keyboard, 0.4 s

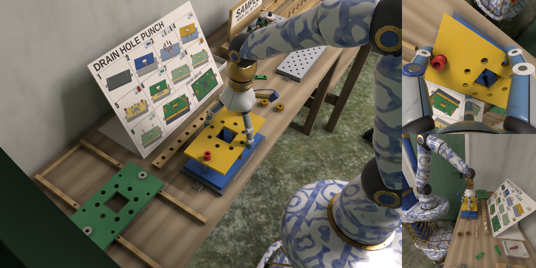R 110 693 655, 1 100 2, -55 2 -83, 137, tips 0 -77 148, 67 38 148, -66 37 148. Base. Camera 768, 2 75 67, 100 -2 0

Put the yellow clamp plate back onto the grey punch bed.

> d1 f5 e1 x15 thumb 0 1 0
